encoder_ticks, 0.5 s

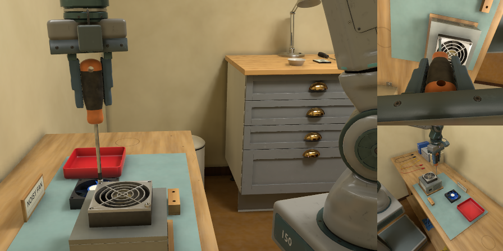R joints 47 14 32 98 -7 72 -106, 490 -150 272, 0 2 -100, -100 -6 0, 32. Torso joints 461. Camera 504 438 408, -27 -91 -30, -96 28 0
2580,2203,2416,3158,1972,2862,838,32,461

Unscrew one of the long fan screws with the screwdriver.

2625,2221,2486,3146,1938,2881,528,22,461
